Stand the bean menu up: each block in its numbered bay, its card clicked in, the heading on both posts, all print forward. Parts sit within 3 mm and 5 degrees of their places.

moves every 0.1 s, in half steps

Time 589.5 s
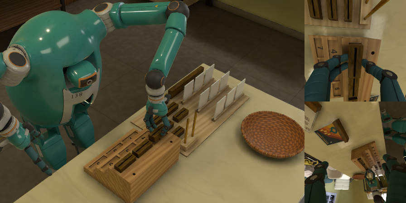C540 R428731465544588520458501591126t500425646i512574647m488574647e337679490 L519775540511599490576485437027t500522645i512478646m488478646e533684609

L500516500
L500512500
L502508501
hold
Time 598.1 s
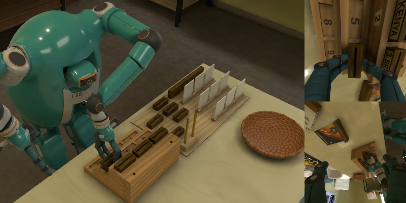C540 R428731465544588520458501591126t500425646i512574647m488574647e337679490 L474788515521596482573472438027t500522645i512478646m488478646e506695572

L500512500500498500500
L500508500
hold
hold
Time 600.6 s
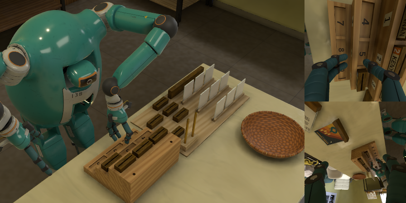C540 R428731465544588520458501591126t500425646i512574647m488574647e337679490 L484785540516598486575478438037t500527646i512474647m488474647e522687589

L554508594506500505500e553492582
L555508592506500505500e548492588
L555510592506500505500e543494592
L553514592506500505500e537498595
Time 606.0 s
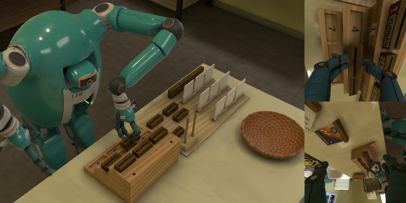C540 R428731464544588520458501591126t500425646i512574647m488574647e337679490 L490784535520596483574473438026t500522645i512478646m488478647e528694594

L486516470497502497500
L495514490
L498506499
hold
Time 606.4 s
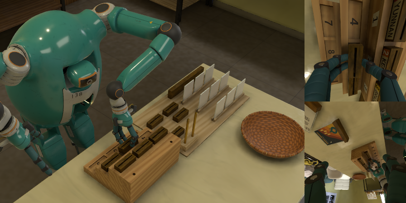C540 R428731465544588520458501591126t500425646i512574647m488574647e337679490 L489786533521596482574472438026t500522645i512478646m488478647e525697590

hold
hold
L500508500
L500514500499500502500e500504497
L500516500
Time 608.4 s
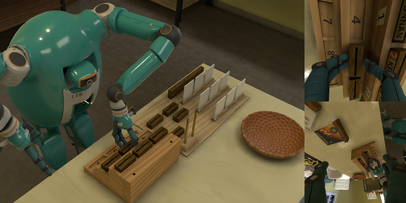C540 R428731465544588520458501591126t500425646i512574647m488574647e337679490 L489789533520596481574472438036t500526646i512474647m488473647e525699590

L499488502
L497486503
L496478505t500501500
L495474509
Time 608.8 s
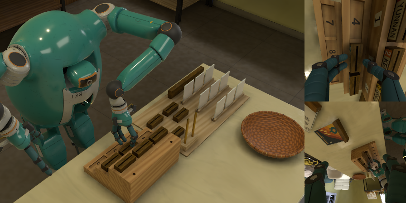C540 R428731465544588520458501591126t500425646i512574647m488574647e337679490 L488785534520596481574472438036t500527646i512474647m488473647e526697590

L503478521502500501500
L516488537503500503500
L529500559506500505500e531488553
L540510576508500509500e537492571
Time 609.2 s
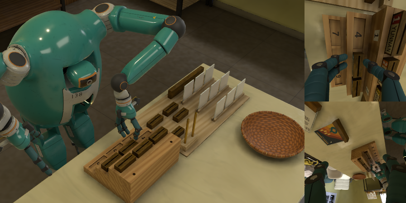C540 R428731464544588520458501591126t500425646i512574647m488574647e337679490 L493784543518597484574476438036t500527646i512474647m488473647e530694597

L546514584509500511500e541496585
L547516587509500511500e537500589
L547516587509500511500e533500591
L548518586509500508500e525502590
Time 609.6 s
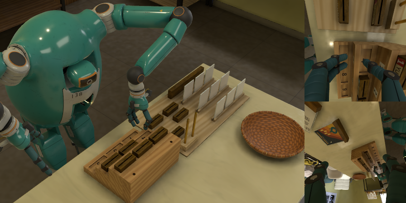C540 R428731464544588520458501591126t500425646i512574647m488574647e337679490 L503787562510599490576486436037t500527646i512474647m488473647e537693616

L548524586509500508500e520506591
L548524583508500509500e513504590
L546530584509500511500e508506586
L543532582509500508500e503508579
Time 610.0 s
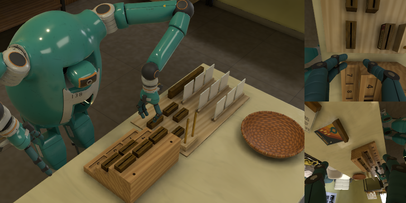C540 R428731465544588520458501591126t500425646i512574647m488574647e337679490 L512793580503600496576495436037t500527646i512474647m488473647e541694636

L540532571506498505500e500508568
L532536559505498504500
L520534538505500504500
L511528518
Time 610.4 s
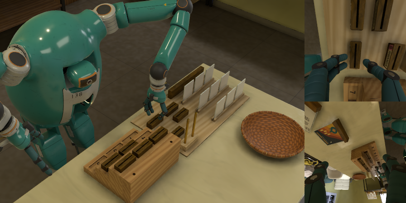C540 R428731465544588520458501591126t500425646i512574647m488574647e337679490 L518800591500600499577500436037t500527646i512474647m488473647e541697647

L505516504
L502506501
hold
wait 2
L500512500
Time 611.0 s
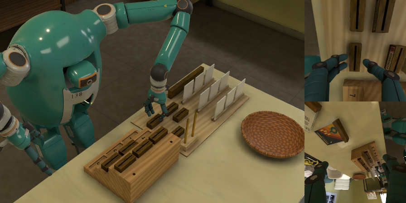C540 R428731465544588520458501591126t500425646i512574647m488574647e337679490 L519802592500600500577500436037t500527646i512474647m488473647e541698647

L498522499
L498526499
L500524500t500495500i500504500m500505500
L500518500t500494500i500505500m500506500
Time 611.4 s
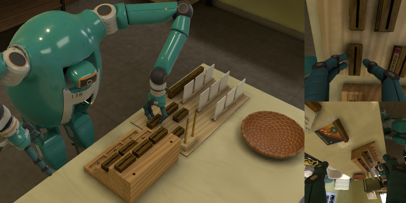C540 R428731465544588520458501591126t500425646i512574647m488574647e337679490 L518807591500600500577500436035t500527646i512474647m488474647e541701645

L500510500i500505500
Lt500499500i500505500m500506500
Lt500494498i500504499m500505499
Lt500487495i500509497m500509497
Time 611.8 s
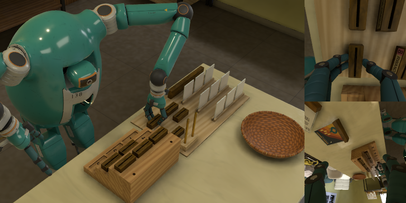C540 R428731465544588520458501591126t500425646i512574647m488574647e337679490 L518808591500600500577500436028t500523646i512478647m488478647e541702645

Lt500481493i500512496m500512495
Lt500482493
L500492500i500512496m500513496
L498482499t500483494
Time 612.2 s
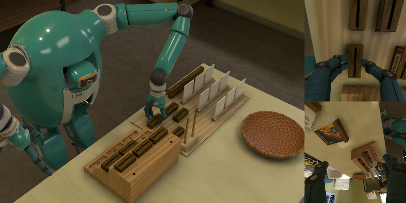C540 R428731465544588520458501591126t500425646i512574647m488574647e337679490 L518807591500600500577500436027t500522645i512478647m488478647e541702645

L496458489497500497500i500513496e496470502
L491438477495500496500
L485426456495500493500
L478426439493500489500
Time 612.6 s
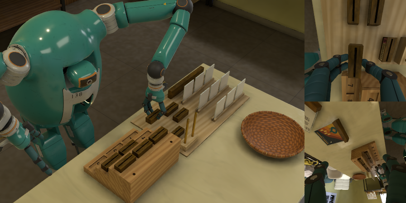C540 R428731465544588520458501591126t500425646i512574647m488574647e337679490 L516794585504600496577494436026t500522645i512478647m488478647e541695645

L473432424489500488500
L469444416488500487500e493472428
L467462409488500487500
L467476403488500487500
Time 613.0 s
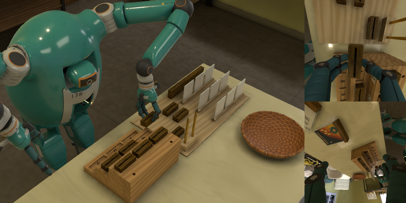C540 R428731465544588519458501591126t500425646i512574647m488574647e337679490 L510783566514598487575481437026t500522645i512478647m488478647e539690630

L467494409489500488500
L473504421489500488500e482510416
L482516450
L492522475495500496500
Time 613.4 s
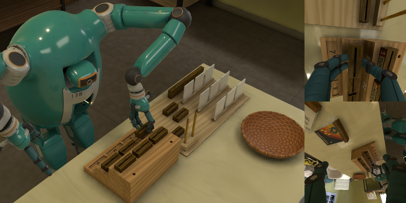C540 R428731464544588520458501591126t500425646i512574647m488574647e337679490 L505784552521596482574473439026t500522645i512478647m488478647e536692613

L498518493
hold
L500500500
hold
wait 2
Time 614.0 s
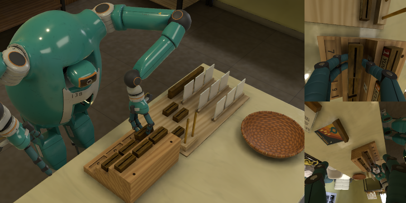C540 R428731465544588520458501591126t500425646i512574647m488574647e337679490 L505786551521596481574472439026t500522645i512478647m488478647e536694611

L500506500503502500500
L498514499
L498516499
L500516500
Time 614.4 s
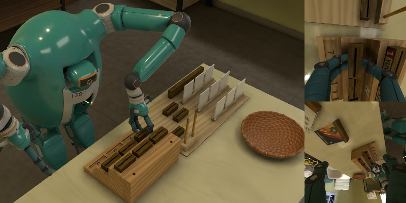C540 R428731464544588520458501591126t500425646i512574647m488574647e337679490 L505789551521596482573472438026t500522645i512478647m488478647e536696610

L502512501
L500508500
hold
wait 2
Lt500492498i500507498m500507498
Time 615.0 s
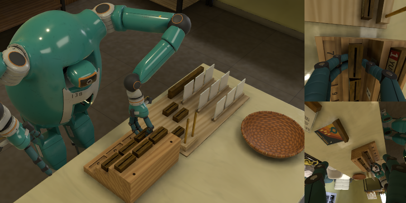C540 R428731465544588520458501591126t500425646i512574647m488574647e337679490 L505790551521596482573472438026t500522645i512478647m488478647e536697610

L499498502t500501500i500501500m500501500
Lt500501500i500498500m500498500
L500498500t500502500i500497500m500497500
Lt500503500i500496500m500496500
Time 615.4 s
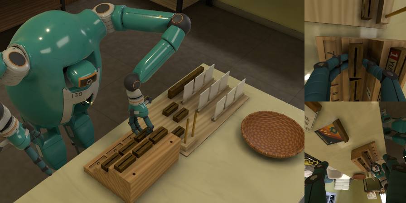C540 R428731465544588520458501591126t500425646i512574647m488574647e337679490 L504790551521596482573472438031t500524646i512476647m488476647e536697610

hold
hold
hold
L500496500
